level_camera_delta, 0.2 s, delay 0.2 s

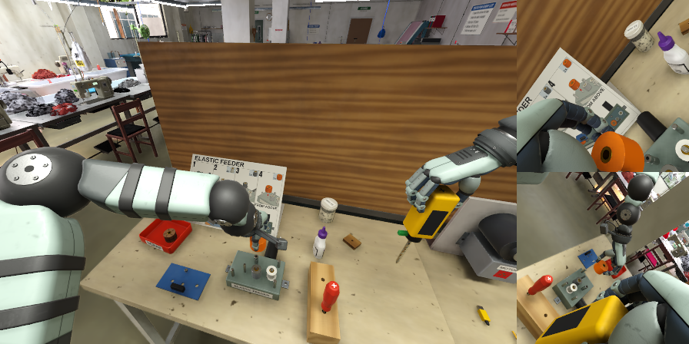R 319 268 280, 0 100 0, -99 0 13, 35, tips 14 10 105, 20 57 105, 5 58 105, -9 58 102. L 1 455 352, 0 100 -1, -27 -1 -96, 37, tips 13 -12 104, 20 -61 106, 5 -62 105, -9 -36 47. Base. Camera 672, 0 56 83, 100 0 0

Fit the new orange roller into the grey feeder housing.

R499499500500500500485t502546483i497475489m499487495r500495499 L464568508500500500485t501488498i499504500m500505499r500500500 B500500500
